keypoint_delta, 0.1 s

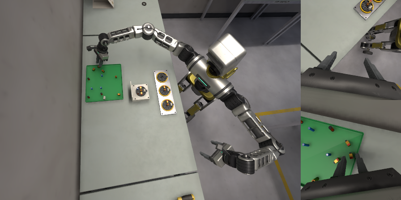R -289 905 609, -34 91 -26, -60 0 80, 29. L 404 776 12, -27 91 32, 77 0 64, 84. Base. Camera 953, 10 93 34, 99 -10 0

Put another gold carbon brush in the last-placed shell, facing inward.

R501501499500499500500499500 L500500500 B500500500
